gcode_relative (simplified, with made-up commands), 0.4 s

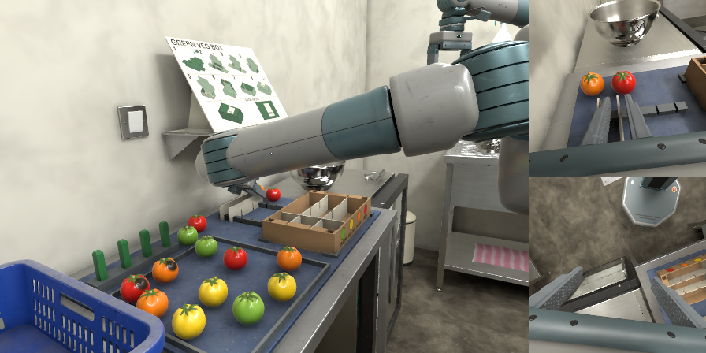R 490 -255 380, 0 0 -100, 0 100 0, 128. L 845 222 57, 42 -71 -56, -86 -51 0, 26. Base. Camera -190 709 405, 87 -43 -24, -45 -89 -5

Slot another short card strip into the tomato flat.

T2 G91 G1 X-0.1 Y0.3 Z-2.4
